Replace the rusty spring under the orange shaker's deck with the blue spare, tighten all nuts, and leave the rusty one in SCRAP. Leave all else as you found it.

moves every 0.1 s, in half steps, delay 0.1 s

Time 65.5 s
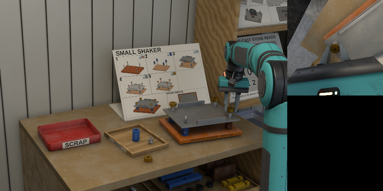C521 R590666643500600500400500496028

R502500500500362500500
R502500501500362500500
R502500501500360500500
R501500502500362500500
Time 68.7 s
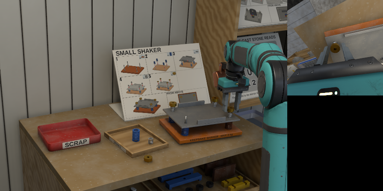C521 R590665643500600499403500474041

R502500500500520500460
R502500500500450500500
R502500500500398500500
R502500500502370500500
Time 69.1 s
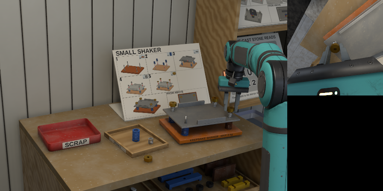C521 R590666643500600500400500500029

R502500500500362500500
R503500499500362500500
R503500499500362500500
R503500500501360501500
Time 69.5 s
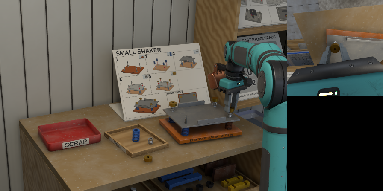C521 R590666643500600500429500430029

R503500501500360500500
R503500501500360500500
R502500502500362500500
R502500500500362502500
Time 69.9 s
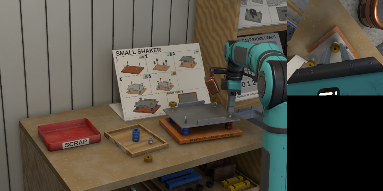C521 R590665643500600500503500400029

R504498501500362502500
R504496500500362500500
R504494501500364500500
R503496500500384500500
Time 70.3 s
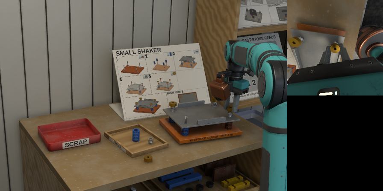C521 R590665643500600500575500433029

R503498501500426500500
R502500499500466500500
hold
hold
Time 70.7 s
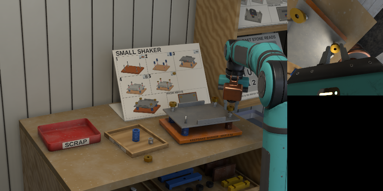C521 R590665643500600500598500480029

hold
R504486499
R500472498500504500500
R480464482500520500500
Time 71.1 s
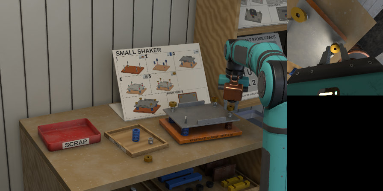C521 R590664643500600500598500480029

R453472459500540500500
R420490430500566500500
R395508408500584500500
R380520398501598502500
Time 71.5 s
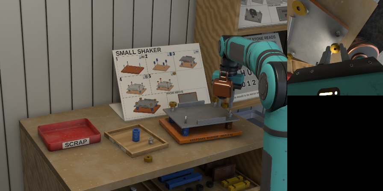C521 R581659636501600500590499456029

R375526395499602503500
R374528393500602503500
R377534394500600503500
R383552399501596503500
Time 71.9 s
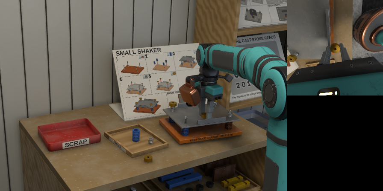C521 R559664618501600500550500413029

R392574406499590502500
R409592423499574504500
R429600441500558502500
R458592463500534502500
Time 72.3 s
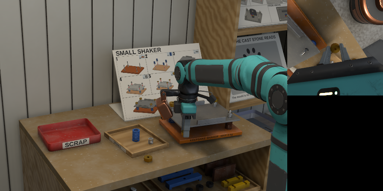C521 R541676603501600500502500400029

R482578482
R498552494
R502530500500502502500
hold
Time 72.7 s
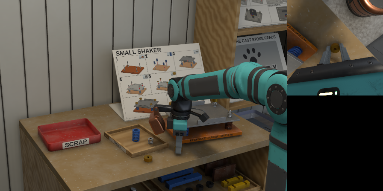C521 R537688599500600500491500400029

hold
hold
R504500500500500500514
hold
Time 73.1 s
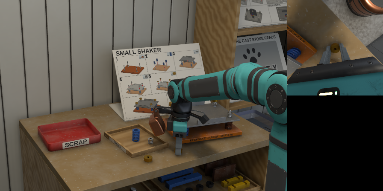C521 R537689599500600500490500400029

hold
hold
R502498500
R502482502
R504458502500502500500
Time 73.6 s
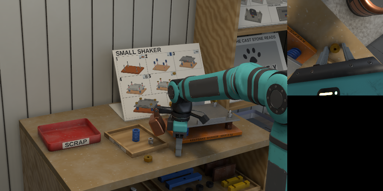C521 R537689599500600500490500400043

R509418509500512500500
R520390518500528500489
R545388541500554500500
R575410563500576500500
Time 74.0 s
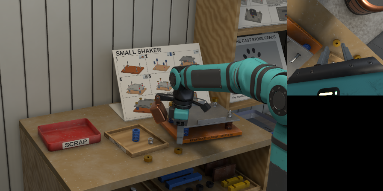C521 R539675601500600500481500402032

R605442586498592500500
R622462600500596500500
R630474607500592500500
R632480609502586499500
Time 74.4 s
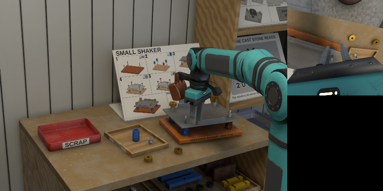C521 R555664615499600500435499424032

R634482609500586500500
R634484608501588498500
R627490599499588497500
R612498587499580497500
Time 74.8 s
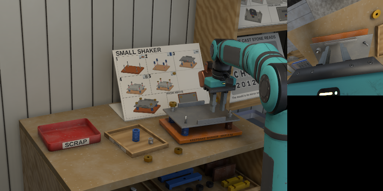C521 R577661633499600500406499465032

R578510561501556498500
R545520534500532498500
R517518511
hold
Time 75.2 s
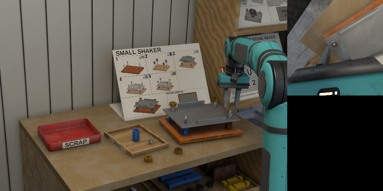C521 R589662643500600499400500497032

hold
hold
R504514500
R504526500
R504540500
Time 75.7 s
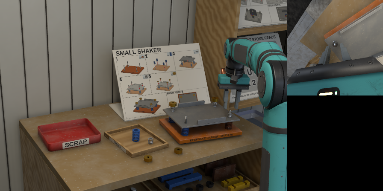C521 R590663643500600500400500497032

R502544500
R502540500
R502528500
R504516500
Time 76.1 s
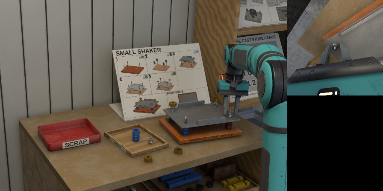C521 R590670643500600499400500497032

R504506502502500502468
hold
hold
R502500500500500500500
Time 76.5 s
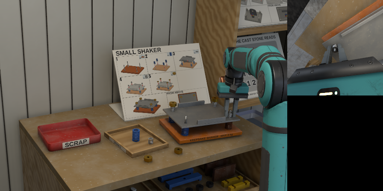C521 R590672643500600500400500497017

hold
hold
R502486498
R504468498
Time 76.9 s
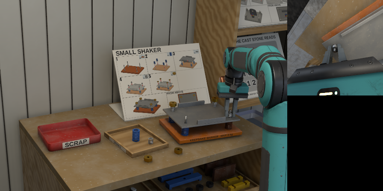C521 R590672643500600500400500497017

R504444500
R502426500
R496416496500504500500
R484418486500512500500
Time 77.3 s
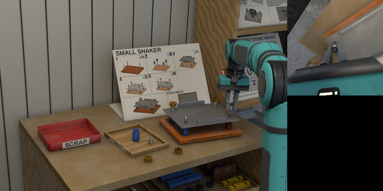C521 R590662643500600500400500497017

R455450463500528500500
R424490437500546500500
R397526417498560500500
R386544408500568502500
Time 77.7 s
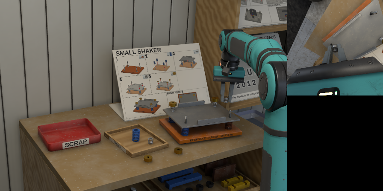C521 R581655636500600500401500515017

R383552405498572502500
R382552405501572502500
R383550405498572501500
R382552406500572500500
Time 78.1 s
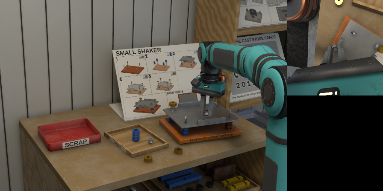C521 R561663620501600500416500554017

R381552406500572503500
R382552407500572503500
R381550406500572503500
R384552408499570502500
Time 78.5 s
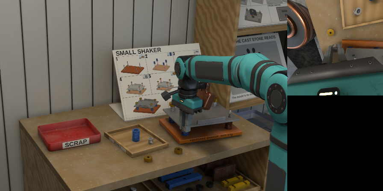C521 R540672604501600501446500584017

R402560423499560502500
R426566441499546502500
R457570464
R481564485499512502500
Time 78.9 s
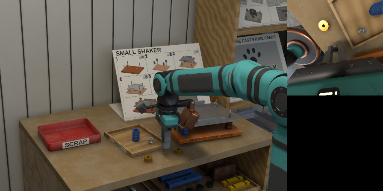C521 R524682592501600501477500597017

R497546497
R502528500
hold
hold
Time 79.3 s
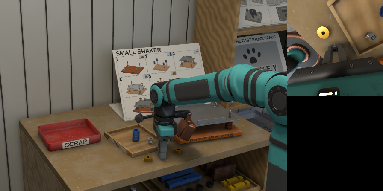C521 R522689591500600500479500598017

hold
R504502501500500500515
hold
hold
hold
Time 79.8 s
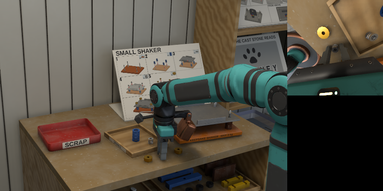C521 R522690591500600500479500598032

R502490500
R502472500
R514450511500506500500
R536432532500520502500
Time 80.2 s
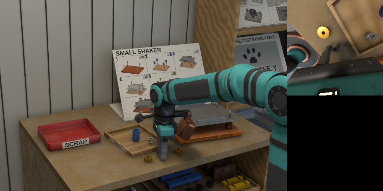C521 R522688591500600500479500598032

R566424558500536502511
R589426583500550500500
R606430597498558500500
R612434604498562500500
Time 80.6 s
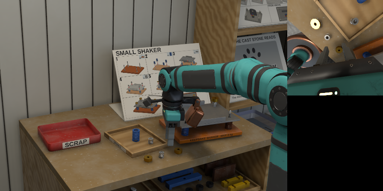C521 R531676598499600500496500600043

R613434607500564500500
R614434607500564498500
R609442612501566498500
R599458622499566498500
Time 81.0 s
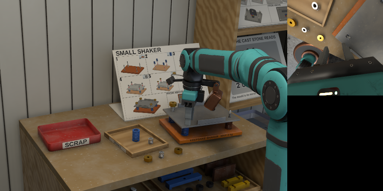C521 R549665616499600500533500595043

R588476636502568499500
R578492647500570500500
R573500652502570499500
R571502651500570500500
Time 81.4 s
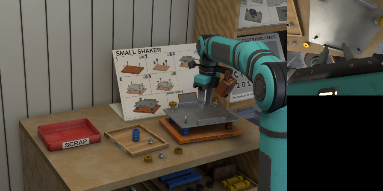C521 R564658638499600500567500575043

R567504647501568499500
R562508635500562500500
R549516606500548500500
R531522565500530500500
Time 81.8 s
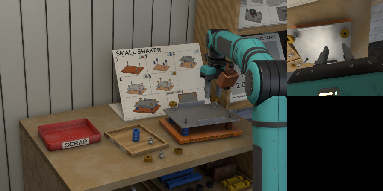C521 R575659663500600500591500542043

R515522527
R506512506
hold
hold
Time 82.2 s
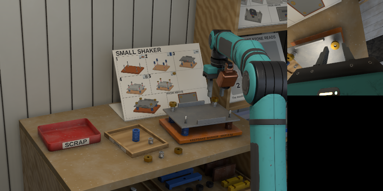C521 R579662671500600500595500530043

R502514501
R502524501
R502530501
R502526501
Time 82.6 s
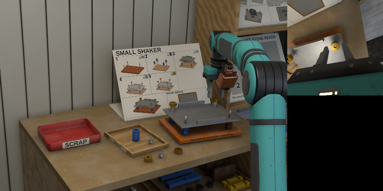C521 R579664671500600500595500530043

hold
R502508501500492500460
R504502501500456500460
R504500501500412500460
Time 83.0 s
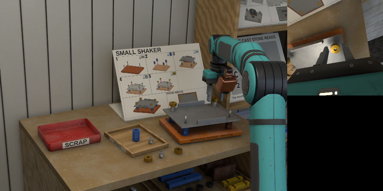C521 R579667671500600500595500531043

R503500499500378500490
R503500499500364500490
R503500500500360500490
R503500500500360500500
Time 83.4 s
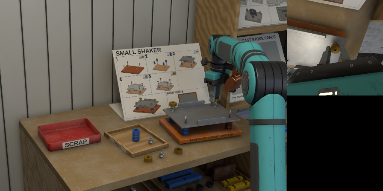C521 R579667671500600500562500579029

R503500501500362500500
R504500501500362500500
R504500502500362500500
R504500501500362500500
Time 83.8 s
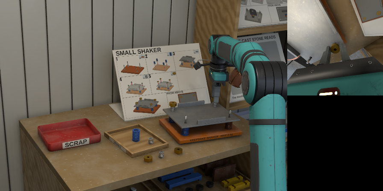C521 R579667671500600500485500599029

R504500501500362500500
R503500502500362500500
R503500503500362500500
R504500502500362500500
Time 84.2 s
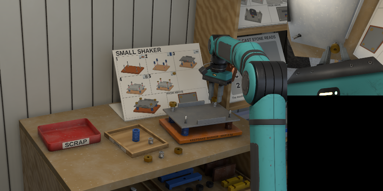C521 R579667671500600500418500557029

R503500503500360500500
R502500502500360500500
R502500502500362500500
R502500502500362500500
